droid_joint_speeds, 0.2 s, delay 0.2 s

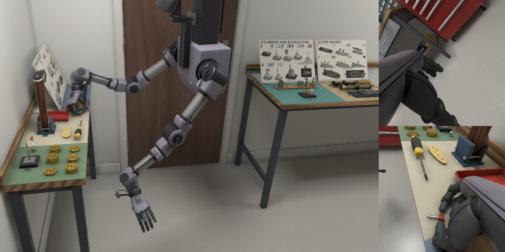R joints 45 12 68 47 -100 -24, 611 -251 778, -33 26 -91, 77 63 -10, 9, tips 16 29 109, 22 63 109, 5 44 74, -11 40 66, -27 38 60. L joints 32 3 25 127 76 -77, 449 371 451, -22 27 -94, -7 -96 -26, 96, tips 15 12 123, 26 -105 124, 5 -106 125, -16 -106 122, -40 -102 103. Torso joints 295. Base. Camera 801 1540 1655, -39 -79 -47, -91 41 6

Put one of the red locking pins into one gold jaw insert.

[0.00, 0.00, 0.00, 0.00, 0.00, 0.00, 0.99, 0.000, 0.007, 0.000, 0.000, -0.012, 0.000, 0.000, 0.000, 0.000, 0.000, 0.000, 0.000, 0.000, 0.000, 0.000, 0.00, 0.00, 0.01, 0.00, 0.00, 0.00, 0.00, 0.000, 0.000, 0.000, 0.000, 0.000, 0.000, 0.000, 0.000, 0.000, 0.000, 0.000, 0.000, 0.000, 0.000, 0.000, 0.000, 0.000, 0.000, 0.00]
